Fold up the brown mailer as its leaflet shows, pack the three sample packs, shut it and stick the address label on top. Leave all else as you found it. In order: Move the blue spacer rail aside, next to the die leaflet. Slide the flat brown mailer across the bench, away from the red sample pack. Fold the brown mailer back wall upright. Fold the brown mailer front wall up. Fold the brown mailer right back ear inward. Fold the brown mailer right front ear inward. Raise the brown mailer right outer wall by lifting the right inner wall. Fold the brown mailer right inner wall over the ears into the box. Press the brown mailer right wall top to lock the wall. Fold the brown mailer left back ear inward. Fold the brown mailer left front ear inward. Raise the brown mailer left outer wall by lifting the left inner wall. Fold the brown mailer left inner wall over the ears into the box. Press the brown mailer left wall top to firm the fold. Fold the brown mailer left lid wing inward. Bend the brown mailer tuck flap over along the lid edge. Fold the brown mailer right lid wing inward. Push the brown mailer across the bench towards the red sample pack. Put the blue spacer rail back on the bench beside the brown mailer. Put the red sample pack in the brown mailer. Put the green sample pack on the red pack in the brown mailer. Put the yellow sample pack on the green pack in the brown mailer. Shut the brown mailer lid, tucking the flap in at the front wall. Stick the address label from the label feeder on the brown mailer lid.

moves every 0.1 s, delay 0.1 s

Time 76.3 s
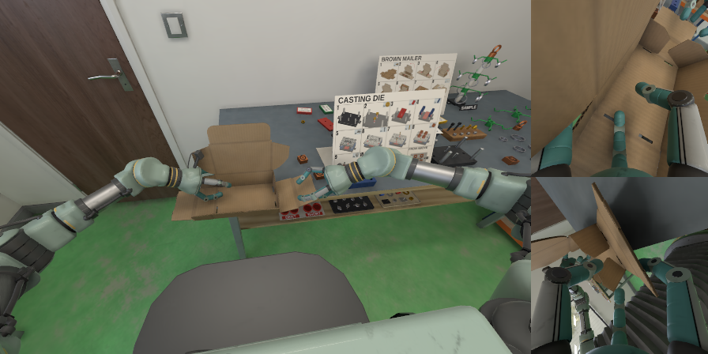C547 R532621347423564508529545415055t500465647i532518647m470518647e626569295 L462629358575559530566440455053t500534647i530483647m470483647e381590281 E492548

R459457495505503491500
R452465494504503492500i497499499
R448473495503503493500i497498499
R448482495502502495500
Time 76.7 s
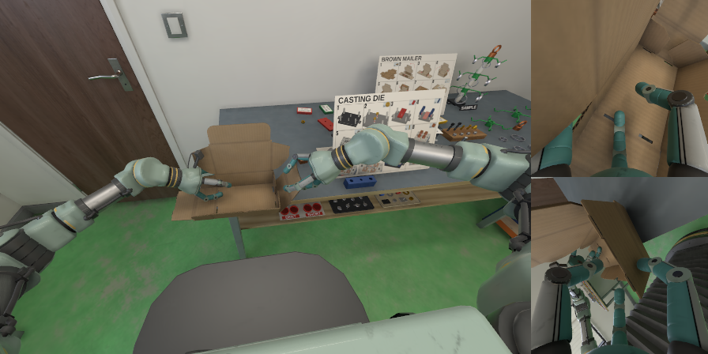C547 R518607345430570514530546417055t500465647i532518647m470518647e622561303 L462629358575559530566440455053t500534647i530483647m470483647e381590281 E492548

R453489494i497498499
R478488487498501498500
R509483479495501499500
R536483481491503497500i497499500
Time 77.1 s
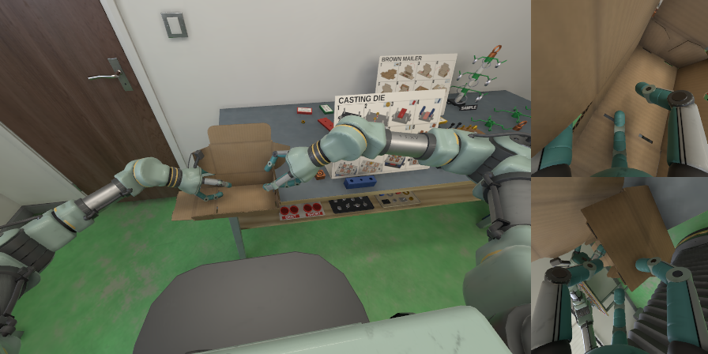C547 R506603342434573515531545416054t500465647i531517646m470518647e612559313 L463629358575559530566440455053t500534647i530483647m470483647e381590281 E492548

R550487490488505496500
R554493503485507495500i498500500
R554498513482508494500 Li497504499
R551507521482508493500i501501500
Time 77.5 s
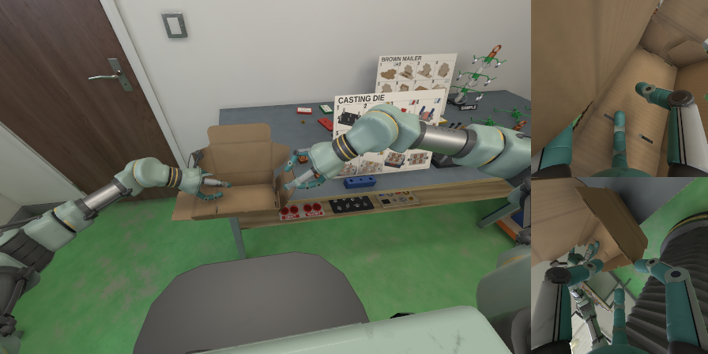C547 R522599339438578509527532409053t500465647i529517646m470518647e621555305 L462629358575559530566440455053t500534647i530483647m470483647e381590281 E492548

R548518526483508494500
R544527530485508494500
R542533531486507494500
R530526524490505495500
